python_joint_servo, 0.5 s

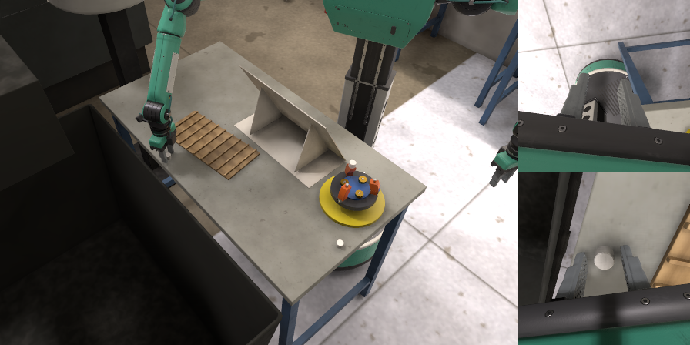R joints 65 56 -116 64 -80 41 -90, 534 -558 875, 1 1 -100, -99 -11 -1, 40. L joints -4 98 -52 121 62 -39 -90, 270 515 1007, 0 0 -100, 75 -66 0, 35. Torso joints 909. Base. Camera 1337 211 2023, -58 -29 -76, -44 90 -1
right.servo_j([1.130, 0.984, -2.026, 1.118, -1.399, 0.711, -1.569])
right.gripper.move(0.040)
left.servo_j([-0.077, 1.718, -0.901, 2.109, 1.075, -0.676, -1.574])
left.gripper.move(0.035)
torso.move(0.909)
base.move(0.000, 0.000, 0.000)

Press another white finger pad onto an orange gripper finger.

right.servo_j([1.129, 0.982, -2.024, 1.114, -1.396, 0.713, -1.572])
right.gripper.move(0.000)
